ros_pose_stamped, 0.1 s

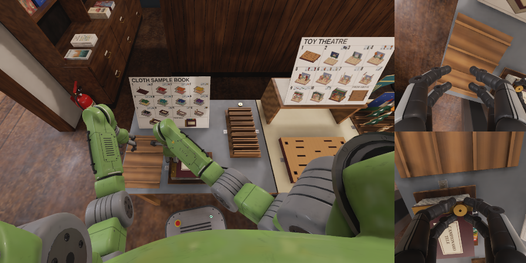R 426 50 874, 0 0 -100, 96 -26 0, 13, tips 19 -15 147, 18 14 146, -18 14 146, -18 -15 147. L 473 262 948, 1 0 -100, 15 -99 0, 34, tips 18 25 147, 18 -25 147, -18 -25 147, -18 25 146. Base. Head -10 60. Camera 99 -10 1659, 49 -9 -87, -17 -98 0
right_pose: {position: {x: 0.4259, y: 0.0496, z: 0.8740}, orientation: {x: 0.794, y: 0.607, z: 0.000, w: 0.003}}
right_gripper: {position: 0.0129}
right_thumb: {thumb_x: 0.0187, thumb_y: -0.0147, thumb_z: 0.1466}
right_index: {index_x: 0.0184, index_y: 0.0143, index_z: 0.1465}
right_middle: {middle_x: -0.0184, middle_y: 0.0143, middle_z: 0.1462}
right_ring: {ring_x: -0.0184, ring_y: -0.0147, ring_z: 0.1469}
left_pose: {position: {x: 0.4731, y: 0.2623, z: 0.9475}, orientation: {x: -0.997, y: -0.073, z: -0.004, w: 0.001}}
left_gripper: {position: 0.0338}
left_thumb: {thumb_x: 0.0183, thumb_y: 0.0249, thumb_z: 0.1468}
left_index: {index_x: 0.0184, index_y: -0.0249, index_z: 0.1467}
left_middle: {middle_x: -0.0184, middle_y: -0.0247, middle_z: 0.1466}
left_ring: {ring_x: -0.0184, ring_y: 0.0252, ring_z: 0.1465}
base: {forward: 0.0000, left: 0.0000, turn_left: 0.000}
head: {pan: -0.175, tilt: 1.046}

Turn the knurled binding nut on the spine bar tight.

right_pose: {position: {x: 0.4266, y: 0.0492, z: 0.8733}, orientation: {x: 0.803, y: 0.597, z: -0.001, w: 0.003}}
right_gripper: {position: 0.0034}
right_thumb: {thumb_x: 0.0187, thumb_y: -0.0094, thumb_z: 0.1466}
right_index: {index_x: 0.0184, index_y: 0.0093, index_z: 0.1464}
right_middle: {middle_x: -0.0184, middle_y: 0.0103, middle_z: 0.1462}
right_ring: {ring_x: -0.0184, ring_y: -0.0088, ring_z: 0.1469}
left_pose: {position: {x: 0.4729, y: 0.2622, z: 0.9476}, orientation: {x: -0.997, y: -0.073, z: -0.004, w: 0.002}}
left_gripper: {position: 0.0343}
left_thumb: {thumb_x: 0.0183, thumb_y: 0.0250, thumb_z: 0.1470}
left_index: {index_x: 0.0184, index_y: -0.0253, index_z: 0.1469}
left_middle: {middle_x: -0.0184, middle_y: -0.0251, middle_z: 0.1467}
left_ring: {ring_x: -0.0184, ring_y: 0.0250, ring_z: 0.1469}
base: {forward: 0.0000, left: 0.0001, turn_left: 0.000}
